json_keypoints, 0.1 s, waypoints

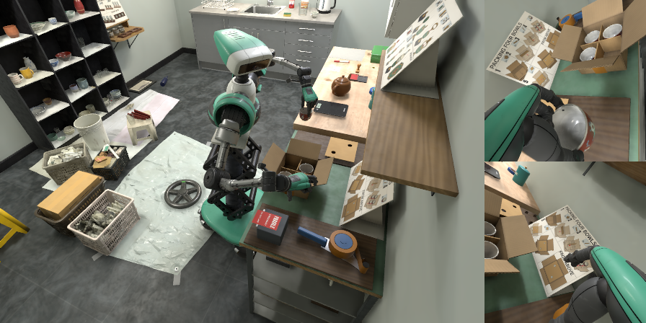R 420 -473 1089, 29 20 -94, 74 58 35, 96, tips 15 -12 123, 24 105 125, 6 106 125, -10 40 66, -21 39 60. L 421 176 1063, 0 0 -100, -45 89 0, 45, tips 15 -6 125, 16 -87 126, 6 -45 63, -10 -42 56, -22 -41 51. Base. Camera 360 -1239 1930, -17 72 -67, 98 20 -4
{"right": {"points": [385.0, -496.8, 1201.6, 376.8, -506.9, 1069.0, 462.3, -439.6, 1109.3], "thumb": [15.1, -12.3, 122.8], "index": [24.2, 105.1, 124.5], "middle": [6.5, 106.4, 125.2], "ring": [-9.6, 40.1, 66.0], "little": [-21.4, 39.0, 59.8]}, "left": {"points": [420.2, 176.1, 1183.4, 405.9, 204.7, 1063.3, 435.3, 146.9, 1063.5], "thumb": [14.9, -6.0, 124.7], "index": [15.5, -87.3, 125.6], "middle": [6.2, -44.6, 62.7], "ring": [-9.7, -42.4, 55.9], "little": [-21.9, -41.4, 50.6]}, "base": [0.0, 0.0, 0.000]}

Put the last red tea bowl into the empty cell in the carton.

{"right": {"points": [385.2, -496.9, 1200.4, 377.3, -506.8, 1067.7, 462.6, -439.5, 1108.3], "thumb": [14.9, -12.2, 122.7], "index": [24.1, 105.3, 124.6], "middle": [6.4, 106.6, 124.9], "ring": [-9.6, 40.1, 66.1], "little": [-21.0, 39.1, 59.2]}, "left": {"points": [416.2, 149.0, 1183.6, 405.1, 171.5, 1063.6, 428.1, 126.7, 1063.6], "thumb": [15.0, -19.3, 123.8], "index": [16.0, -72.7, 124.6], "ring": [-9.8, -42.6, 55.7], "little": [-21.6, -41.5, 50.6]}, "base": [-0.1, 0.0, 0.000]}
